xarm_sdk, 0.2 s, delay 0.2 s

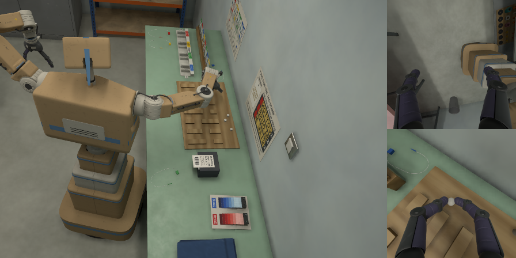R 568 -598 68, 48 -39 -78, -63 -78 0, 10, tips 0 -14 146, 0 13 147. L 290 414 234, 0 0 -100, 0 -100 0, 126, tips 0 75 146, 0 -74 147. Base. Camera -938 -458 1528, 62 -2 -79, 16 -98 15
right.set_servo_cartesian([568.4, -598.1, 67.8, -179.9, -38.4, -39.1])
right.set_gripper_position(71)
right.move_thumb(0.0, -14.3, 146.0)
right.move_index(0.0, 12.8, 146.7)
left.set_servo_cartesian([289.6, 413.5, 234.4, 180.0, 0.1, 0.0])
left.set_gripper_position(850)
left.move_thumb(0.0, 74.5, 146.0)
left.move_index(0.0, -74.1, 146.5)
base.move(0.0, 0.0, 0.0)

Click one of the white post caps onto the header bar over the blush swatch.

right.set_servo_cartesian([476.2, -626.0, 80.2, -180.0, -38.0, -50.5])
right.set_gripper_position(0)
right.move_thumb(0.0, -0.3, 140.0)
right.move_index(0.0, -7.4, 137.4)
left.set_servo_cartesian([289.2, 413.1, 234.7, 180.0, 0.1, 0.0])
base.move(-0.1, 0.2, 0.0)
